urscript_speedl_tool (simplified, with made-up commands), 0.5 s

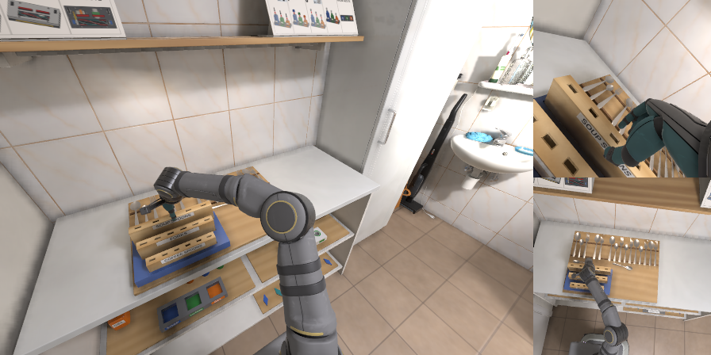R -315 497 499, -3 100 0, -58 -2 81, 22, tips 12 15 104, 12 63 105, 5 37 62. Base. Head -30 35. Camera 619, 0 58 82, 100 0 0

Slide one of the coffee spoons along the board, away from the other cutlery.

speedl(in_tool([-0.145, 0.062, -0.046, -0.03, 0.00, 0.27]), a=5)
rq_move(223)
set_thumb([0.000, 0.019, 0.000])
set_index([0.000, -0.020, 0.000])
set_middle([0.000, 0.000, 0.000])
set_base([0.000, 0.000, 0.000])
set_head([0.00, 0.00])
